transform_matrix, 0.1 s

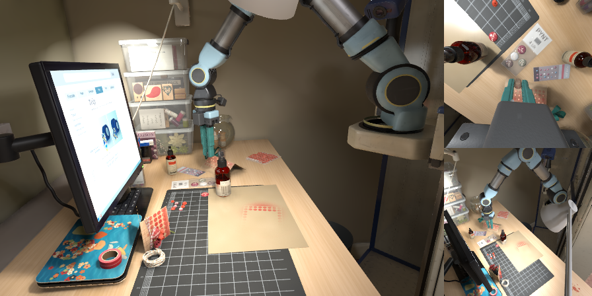R 423 -564 94, 0 1 -100, 4 -100 -1, 15. Camera 953 98 387, -63 -71 -31, -74 68 -5
matrix: 0.999 0.040 -0.005 0.423 0.040 -0.999 0.008 -0.564 -0.004 -0.009 -1.000 0.094; gripper: 0.015

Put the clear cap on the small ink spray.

matrix: 1.000 0.031 -0.003 0.442 0.031 -1.000 0.000 -0.607 -0.003 0.000 -1.000 0.120; gripper: 0.000
